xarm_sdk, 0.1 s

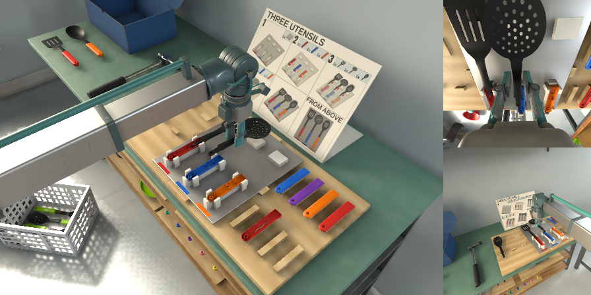R 912 -68 89, -1 1 -100, 1 -100 -1, 23. Base. Camera 433 -600 776, 44 54 -71, 77 -63 0
arm.set_servo_cartesian([912.5, -68.0, 89.0, -179.6, 0.3, 0.6])
arm.set_gripper_position(203)
base.move(0.0, 0.0, 0.0)

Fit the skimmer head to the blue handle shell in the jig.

arm.set_servo_cartesian([913.3, -76.5, 74.0, -179.8, 0.2, 0.6])
arm.set_gripper_position(1)
base.move(-0.1, 0.0, 0.0)
